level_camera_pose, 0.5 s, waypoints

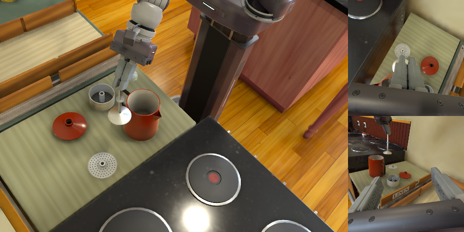R -163 648 1034, -2 7 -100, -94 -33 0, 94. L -40 623 518, -27 82 -50, -88 -1 47, 7. Base. Camera 930, 12 81 57, 99 -15 0
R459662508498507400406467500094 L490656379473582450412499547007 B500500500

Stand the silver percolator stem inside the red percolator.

R459662509497507400406467500094 L506655397473582451413500549000 B501500500
